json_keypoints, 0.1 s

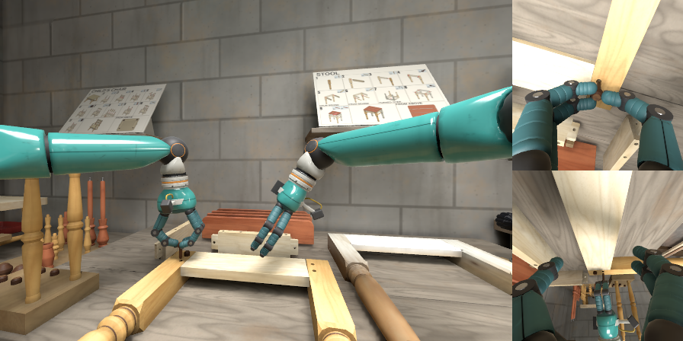R 622 95 798, -4 54 -84, -100 -7 0, 97, tips 0 -58 145, 12 56 147, -12 57 147. L 595 298 767, 5 -6 -100, -28 96 -7, 5, tips 0 14 129, 12 -9 131, -12 -9 131. Base. Head 12 0. Camera 181 19 958, 98 21 -1, 21 -98 0
{"right": {"points": [626.0, 30.0, 898.0, 680.3, 99.5, 797.8, 563.1, 91.1, 797.3], "thumb": [0.0, -58.2, 145.3], "index": [11.5, 56.2, 147.0], "middle": [-11.5, 56.7, 146.9]}, "left": {"points": [589.2, 305.0, 886.6, 591.2, 309.9, 766.1, 598.3, 285.8, 767.8], "thumb": [0.0, 13.5, 129.3], "index": [11.5, -8.7, 130.7], "middle": [-11.5, -8.8, 130.8]}, "base": [0.0, 0.0, 0.000], "head": [0.211, 0.008]}

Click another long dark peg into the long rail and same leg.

{"right": {"points": [626.1, 29.5, 898.1, 681.0, 99.2, 797.8, 562.7, 90.6, 797.3], "thumb": [0.0, -58.6, 145.2], "index": [11.5, 56.5, 147.0], "middle": [-11.5, 57.1, 146.9]}, "left": {"points": [589.6, 304.6, 885.4, 592.2, 307.6, 765.0, 598.1, 287.3, 766.4], "thumb": [0.0, 11.9, 128.7], "index": [11.5, -6.4, 129.6], "middle": [-11.5, -6.4, 129.6]}, "base": [0.0, -0.1, 0.000]}
